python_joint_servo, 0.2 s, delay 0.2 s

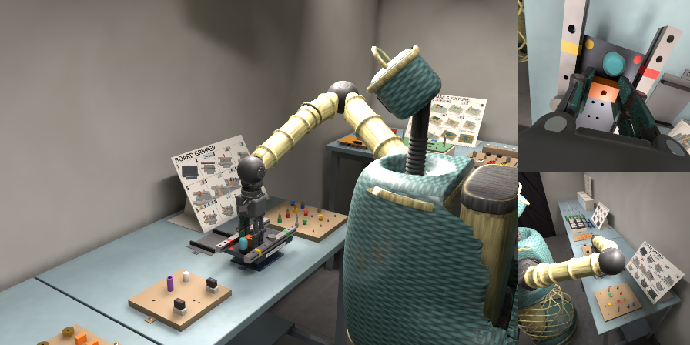R joints 121 34 62 126 -74 -68 -5, 556 -45 66, 0 1 -100, 100 -4 0, 39. Torso joints 573. Base. Camera -265 1153 783, 52 -79 -32, -83 -55 0
arm.servo_j([2.107, 0.599, 1.084, 2.205, -1.298, -1.188, -0.087])
arm.gripper.move(0.039)
torso.move(0.573)
base.move(0.000, 0.000, 0.000)

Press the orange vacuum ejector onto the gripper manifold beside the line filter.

arm.servo_j([2.105, 0.598, 1.084, 2.201, -1.289, -1.191, -0.094])
arm.gripper.move(0.050)
